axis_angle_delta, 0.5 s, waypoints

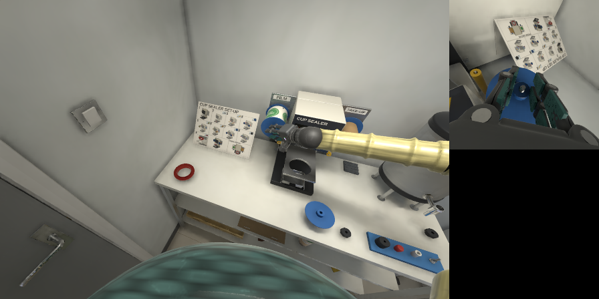R 795 -189 300, 74 43 -52, 19 61 77, 31. Base. Camera 131 5 839, 70 5 -72, 7 -100 0

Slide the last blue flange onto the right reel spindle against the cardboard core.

position: 0.1 0.0 0.1; rotation: -0.59 -0.67 0.46 0.7; gripper: 4.9
base: 0.0 0.0 0.0
